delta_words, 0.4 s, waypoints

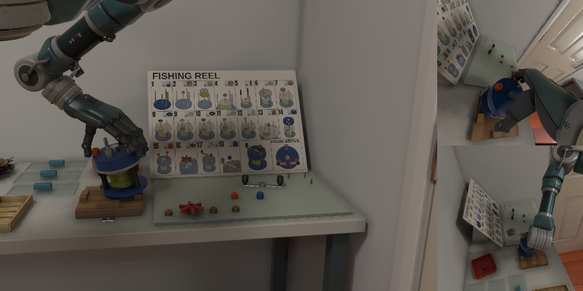R -219 243 859, 17 97 14, 97 -14 -21, 96, tips 15 -18 119, 21 112 120, 4 113 121, -12 113 118, -28 110 98. Base. Camera 361, 0 26 97, 100 -1 0

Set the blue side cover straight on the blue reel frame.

R right 1 down 2t500502501i500498501m500498501r500497502l500497503 B500500500
